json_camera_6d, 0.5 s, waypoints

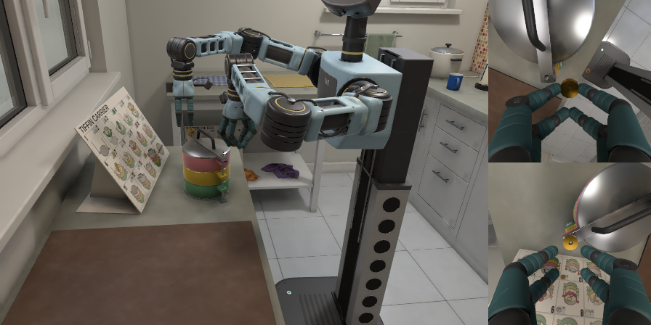R -191 -139 1240, -3 90 44, 15 44 -89, 29, tips 19 -23 131, 19 23 131, -19 24 132, -19 -23 131. L -18 -56 1111, -2 90 44, 83 -23 51, 19, tips 19 18 131, 19 -18 131, -19 -7 127, -19 6 127. Base. Camera 636, 2 -90 -44
{"right": {"position": [-0.191, -0.139, 1.240], "rotation": [0.988, -0.044, 0.147, 0.151, 0.440, -0.885], "gripper": 0.029, "thumb": [0.019, -0.023, 0.131], "index": [0.019, 0.023, 0.131], "middle": [-0.019, 0.024, 0.132], "ring": [-0.019, -0.023, 0.131]}, "left": {"position": [-0.018, -0.056, 1.111], "rotation": [-0.556, -0.376, 0.741, 0.831, -0.229, 0.507], "gripper": 0.019, "thumb": [0.019, 0.018, 0.131], "index": [0.019, -0.018, 0.131], "middle": [-0.019, -0.007, 0.127], "ring": [-0.019, 0.006, 0.127]}, "base": [0.000, 0.000, 0.000]}

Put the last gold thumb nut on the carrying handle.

{"right": {"position": [-0.191, -0.139, 1.240], "rotation": [0.988, -0.045, 0.147, 0.151, 0.440, -0.885], "gripper": 0.030, "thumb": [0.019, -0.024, 0.131], "index": [0.019, 0.023, 0.131], "middle": [-0.019, 0.023, 0.132], "ring": [-0.019, -0.022, 0.131]}, "left": {"position": [-0.052, -0.040, 1.100], "rotation": [-0.554, -0.377, 0.742, 0.832, -0.226, 0.506], "gripper": 0.004, "thumb": [0.019, 0.007, 0.127], "index": [0.015, 0.001, 0.123], "middle": [-0.019, -0.001, 0.124], "ring": [-0.019, -0.001, 0.124]}, "base": [0.000, 0.000, 0.001]}
